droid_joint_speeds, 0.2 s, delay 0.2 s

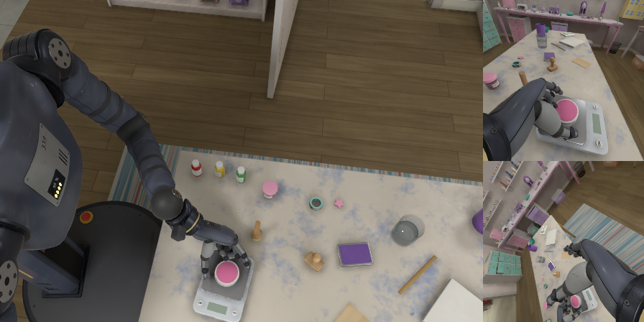R joints 0 51 43 135 -104 85 -74, 436 -340 373, 53 79 -30, 66 -62 -43, 96, tips 15 -12 123, 21 106 124, 4 106 125, -13 107 122, -28 104 102. L joints 19 10 -60 110 -9 -67 94, 445 -119 55, 14 -64 -75, -98 -21 0, 56, tips 15 2 124, 15 -96 126, 6 -44 73, -10 -40 63, -22 -40 57. Torso joints 539. Camera 473 -380 1038, 1 50 -87, 100 -2 0

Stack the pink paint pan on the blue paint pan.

[0.01, 0.01, 0.00, 0.01, 0.01, 0.01, 0.01, 0.00, 0.000, 0.000, 0.000, 0.000, 0.000, 0.000, 0.000, 0.000, 0.000, 0.000, 0.000, 0.000, 0.000, 0.000, 0.000, -0.08, 0.19, 0.13, 0.59, 0.11, -0.12, 0.06, 0.40, 0.000, 0.000, 0.000, 0.000, 0.000, 0.000, 0.000, 0.000, 0.000, 0.000, 0.000, 0.006, 0.000, 0.002, 0.007, -0.003]
